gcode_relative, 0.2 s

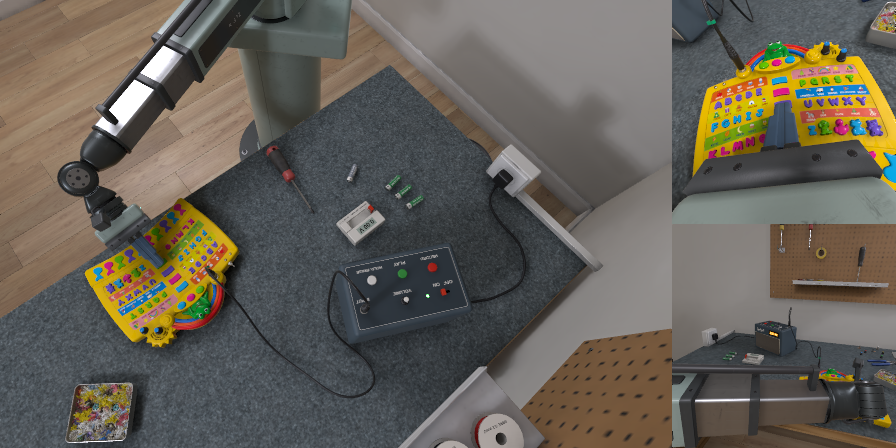R 789 -137 48, 53 63 -56, 76 -65 0, 0. Camera 992 231 900, -36 1 -93, -9 99 5

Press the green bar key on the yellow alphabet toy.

G91 G1 X-0.3 Y0.5 Z-0.4 A0.0 B0.0 C0.0 S0.4
